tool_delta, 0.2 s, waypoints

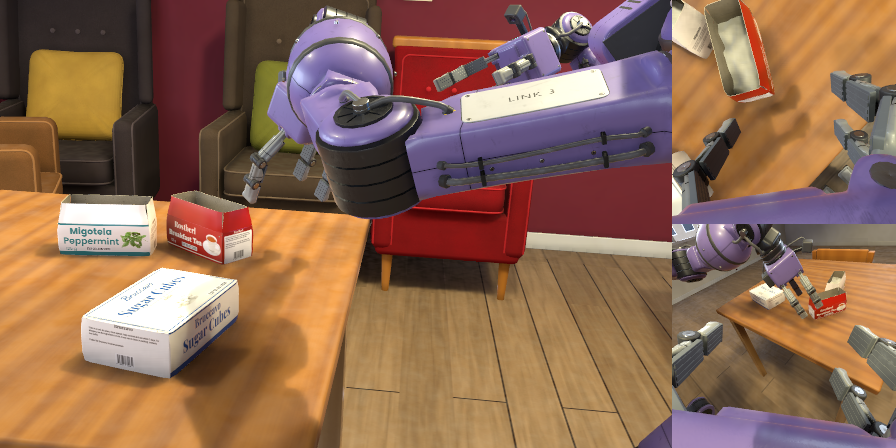R 218 141 1210, -77 33 -55, -43 36 83, 128. L -69 283 1084, -30 91 29, 70 1 71, 108. Camera 398, 1 29 96, 100 -4 0

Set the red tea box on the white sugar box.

R500500500 L500500500500500500500
